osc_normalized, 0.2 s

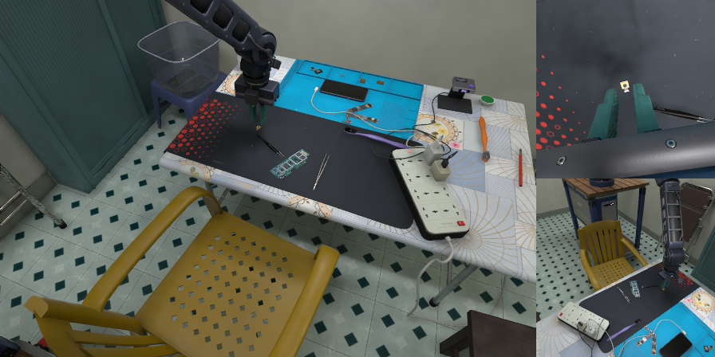R 1020 -191 41, -1 0 -100, -2 -100 0, 19. Camera 344 -498 666, 59 24 -77, 37 -93 -1

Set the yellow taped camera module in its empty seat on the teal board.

[-0.006, 0.004, -0.079, 0.000, 0.003, 0.012, 0.65]
